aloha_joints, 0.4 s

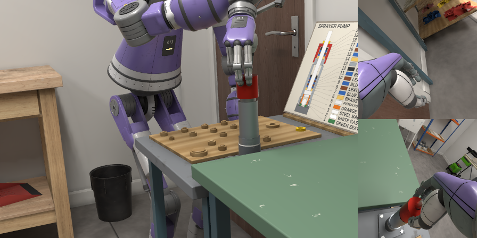R joints 94 28 -57 74 27 -104 84, 649 -248 971, 1 1 -100, 55 -83 0, 40, tips 14 18 124, 25 73 125, 6 74 125, -10 41 57. L joints 17 30 -58 48 -91 -26 151, 197 277 435, 0 0 -100, -100 1 0, 34, tips 15 -22 124, 21 -72 125, 4 -71 126, -12 -72 122. Torso joints 429. Base. Camera 1365 -990 1121, -78 59 -22, 62 78 -7
[0.296, 0.525, -1.020, 0.836, -1.590, -0.446, 2.630, 0.36, 0.015, -0.022, 0.124, 0.021, -0.072, 0.125, 0.004, -0.071, 0.126, -0.012, -0.072, 0.122, 1.648, 0.492, -0.987, 1.299, 0.463, -1.814, 1.459, 0.42, 0.014, 0.018, 0.124, 0.025, 0.073, 0.125, 0.006, 0.074, 0.125, -0.010, 0.041, 0.057, 0.429, 0.000, 0.000, 0.000]

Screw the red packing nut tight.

[0.296, 0.524, -1.019, 0.836, -1.590, -0.446, 2.629, 0.36, 0.015, -0.022, 0.125, 0.021, -0.071, 0.125, 0.004, -0.072, 0.126, -0.012, -0.073, 0.122, 1.768, 0.201, -0.922, 0.742, 0.326, -2.002, 1.857, 0.27, 0.017, 0.040, 0.120, 0.023, 0.064, 0.123, 0.006, 0.064, 0.122, -0.010, 0.043, 0.055, 0.429, 0.000, 0.000, 0.000]
